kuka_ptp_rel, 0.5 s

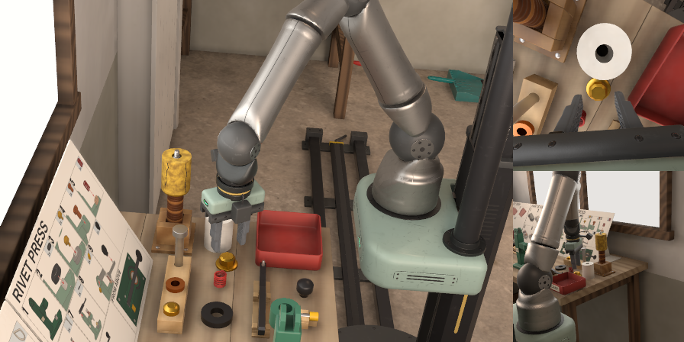R joints -4 27 39 112 -26 49 -62, 420 265 58, 2 -3 -100, -87 -50 0, 44. Torso joints 421. Camera 417 1569 1064, -2 -84 -54, -100 -2 8

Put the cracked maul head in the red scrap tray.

PTP_REL {A1 -3.93, A2 -9.81, A3 1.85, A4 -6.41, A5 -6.12, A6 16.81, A7 -7.83}
GRIP(60.2)
